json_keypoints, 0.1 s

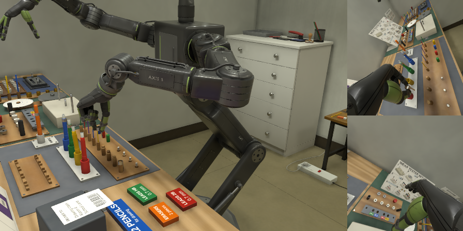R 605 -231 356, 0 0 -100, 100 0 0, 96, tips 15 -12 123, 21 106 124, 4 106 125, -13 107 122, -28 104 102. L 443 234 132, 1 0 -100, -62 79 -1, 3, tips 15 -34 124, 16 -59 126, 7 -44 69, -10 -41 61, -21 -39 56. Base. Camera 629 1128 505, -41 -84 -36, -90 44 0
{"right": {"points": [605.5, -231.0, 476.1, 547.3, -231.3, 356.2, 663.3, -231.2, 356.0], "thumb": [14.9, -12.0, 123.1], "index": [21.1, 105.6, 124.2], "middle": [3.9, 106.3, 125.3], "ring": [-12.6, 106.7, 121.6], "little": [-28.2, 104.3, 102.2]}, "left": {"points": [442.4, 234.9, 251.7, 436.2, 243.3, 131.6, 450.3, 225.4, 131.7], "thumb": [14.6, -33.7, 124.4], "index": [15.9, -59.0, 125.9], "middle": [6.6, -44.0, 69.1], "ring": [-9.7, -41.2, 60.9], "little": [-21.3, -39.5, 55.6]}, "base": [0.0, 0.0, 0.000]}

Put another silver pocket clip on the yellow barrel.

{"right": {"points": [606.4, -231.3, 475.4, 548.2, -231.5, 355.5, 664.2, -231.5, 355.3]}, "left": {"points": [483.1, 210.5, 272.2, 477.7, 218.0, 152.1, 490.1, 202.2, 152.3], "thumb": [15.4, -39.0, 123.3], "index": [16.6, -53.7, 124.3], "middle": [6.6, -43.9, 68.9], "ring": [-9.8, -41.4, 60.7], "little": [-20.4, -38.9, 56.4]}, "base": [0.0, -0.1, 0.000]}
